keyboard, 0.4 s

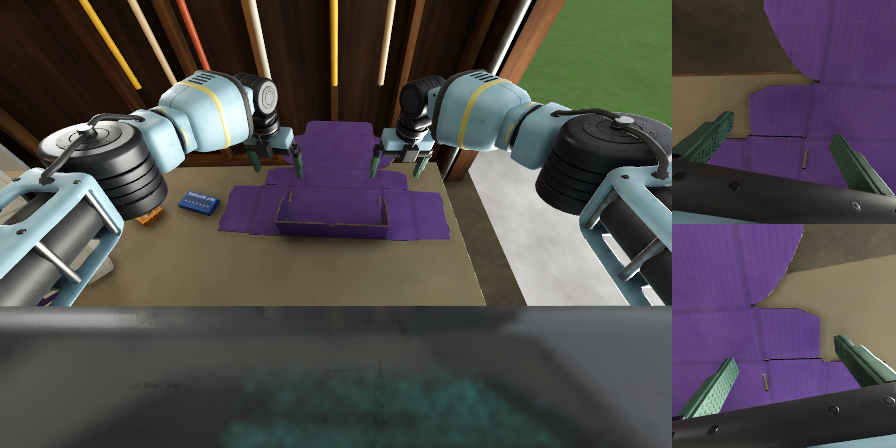R 156 497 500, -9 100 0, 99 9 10, 110. L -155 499 515, 5 100 0, 98 -5 -22, 110. Base. Head 0 56. Camera 1399, 0 83 56, 100 0 0

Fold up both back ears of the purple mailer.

R> a1 f28 w1 L> d1 f28 s1
